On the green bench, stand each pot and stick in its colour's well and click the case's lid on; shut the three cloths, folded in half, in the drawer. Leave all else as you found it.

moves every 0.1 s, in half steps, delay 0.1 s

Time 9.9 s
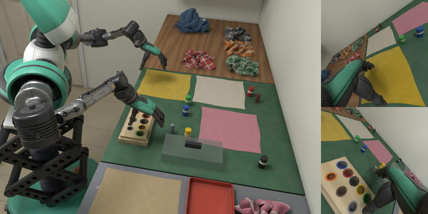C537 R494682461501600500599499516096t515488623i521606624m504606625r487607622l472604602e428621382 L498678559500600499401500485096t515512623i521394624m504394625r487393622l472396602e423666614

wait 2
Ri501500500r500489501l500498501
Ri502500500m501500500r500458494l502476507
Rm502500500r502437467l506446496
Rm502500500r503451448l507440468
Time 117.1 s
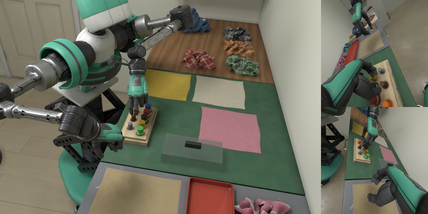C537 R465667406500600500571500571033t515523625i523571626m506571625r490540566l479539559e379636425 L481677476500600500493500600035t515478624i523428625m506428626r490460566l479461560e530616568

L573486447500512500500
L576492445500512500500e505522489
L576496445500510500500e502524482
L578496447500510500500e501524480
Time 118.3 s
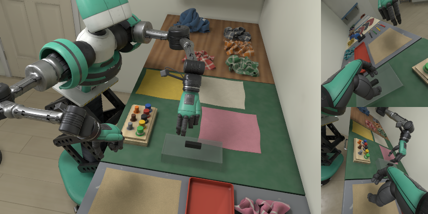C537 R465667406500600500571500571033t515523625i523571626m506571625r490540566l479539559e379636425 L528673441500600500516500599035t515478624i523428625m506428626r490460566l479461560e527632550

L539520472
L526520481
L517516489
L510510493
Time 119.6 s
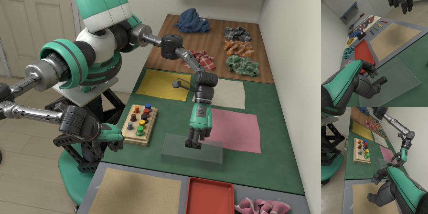C537 R465667406500600500571500571033t515523625i523571626m506571625r490540566l479539559e379636425 L536680435500600500518500598026t515472624i524430625m506432625r490460565l479461559e518638538

L503520498t500503500
L503516498
L502512499
L500506500
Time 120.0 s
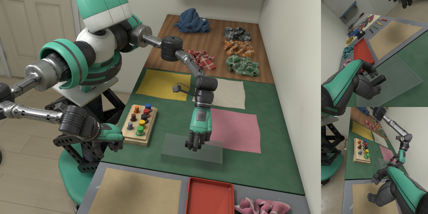C537 R465667406500600500571500571033t515523625i523571626m506571625r490540566l479539559e379636425 L537684435501600500518500598029t515475624i524432625m506431625r490460566l478461559e518640538

hold
hold
hold
Lt500496500i500505500m500504500
hold
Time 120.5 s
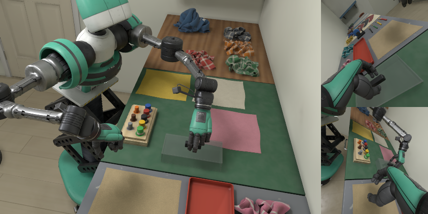C537 R465667406500600500571500571033t515523625i523571626m506571625r490540566l479539559e379636425 L537685435501600500518500598027t515474624i524433625m506432625r490460566l478461559e518641538

Li500505500m500504500
Lt500497500i500505500m500504500
Lt500497500i500505500m500504500
Lt500497500i500505500m500504500
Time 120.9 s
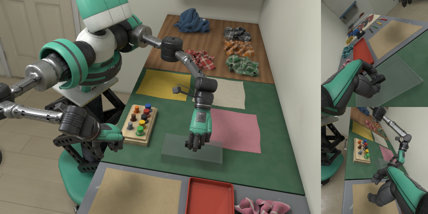C537 R465667406500600500571500571033t515523625i523571626m506571625r490540566l479539559e379636425 L537685435501600500518500598017t515470624i524440625m506437625r490460566l478461559e518641538

Lt500501500i500505500m500504500
Li500500499m500504500
Li500500499m500504500
L501500502m500504500
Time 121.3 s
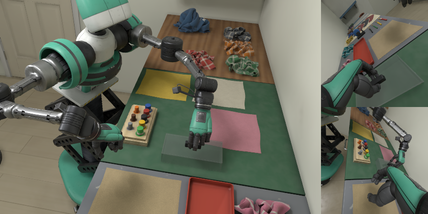C537 R465667406500600500571500571033t515523625i523571626m506571625r490540566l479539559e379636425 L537685435501600500518500598015t515471624i524441625m506441625r490460566l478461559e518641538

Lt500494499i499503500m500501499
Lt501482495i498508498m500506497r500500498l501500498
Lt503472490i497513495m499511494r500500497
Lt503471488i498514494m499513493r500500497l501500497
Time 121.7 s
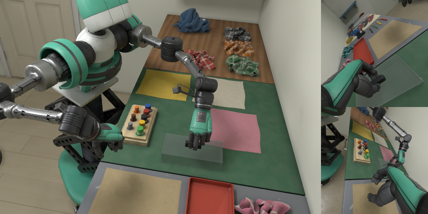C537 R465667406500600500571500571033t515523625i523571626m506571625r490540566l479539559e379636425 L537685435501600500518500598012t515469624i523443625m507442625r490460565l479461558e518641538

Lt503471488i498515494m499514493r500500497
Lr500500497l501500498
Lr500500497l500500498
Lm498514493r500500497l500500498
hold
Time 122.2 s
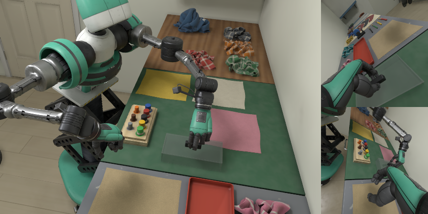C537 R465667406500600500571500571033t515523625i523571626m506571625r490540566l479539559e379636425 L537685435501600500518500598010t515468624i524443625m507443625r490460561l479461555e518641538

L500496500r500499497l500499498
L500492500
L498480501
L498468501r500499499l500499499e498478501
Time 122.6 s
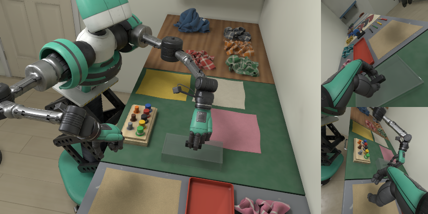C537 R465667406500600500571500571033t515523625i523571626m506571625r490540566l479539559e379636425 L537685435501600500518500598010t515468624i524443625m506443625r490459558l479460553e518640538

L498458501
L500450500
L498446501r499499499l500499499
L498446501
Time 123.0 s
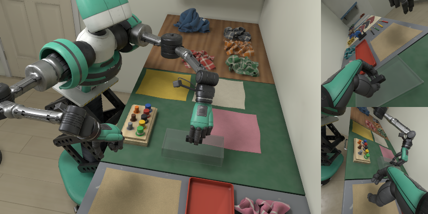C537 R465667406500600500571500571033t515523625i523571626m506571625r490540566l479539559e379636425 L537677435501600500518500598010t515468624i524443625m506443625r490459557l478459552e518636537

L493450504500496500500
L486460512500490500500
L480472518500482500500
L474484522500476500500
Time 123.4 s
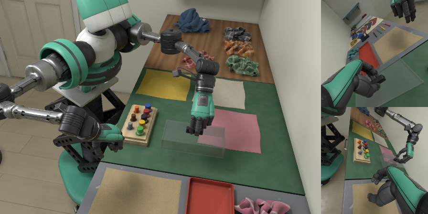C537 R465667406500600500571499571033t515523625i523571626m506571625r490540566l479539559e379636425 L536667436501600500515500599010t515468624i524443625m506443625r490458556l478458551e518631539

L470492524500472500500e529468548
L467496526500472500500
L467498526501472502500
L467498526499470503500
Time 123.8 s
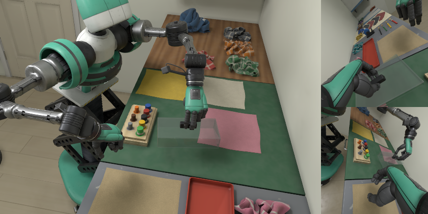C537 R465667406500600500571500571033t515523625i523571626m506571625r490540566l479539559e379637425 L530666440501600500496500600010t515468624i524443625m506443625r490458556l478458551e524625549

L467498526498470501500
L467496526500472500500
L467496526500472500500
L467496526500472500500e492462513
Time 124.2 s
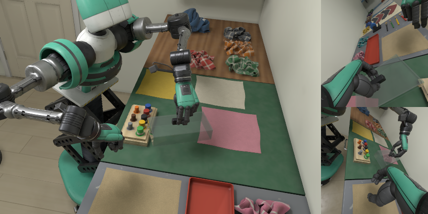C537 R465667406500600500571500571033t515523625i523571626m506571625r490540566l479539559e379637425 L522665447500600499474501596010t515468624i524443625m506443625r490458556l478458551e526618556

L466498525501472502500
L466498525501470502500
L467496526500470500500i496516493r500499500
L467498526502472499500
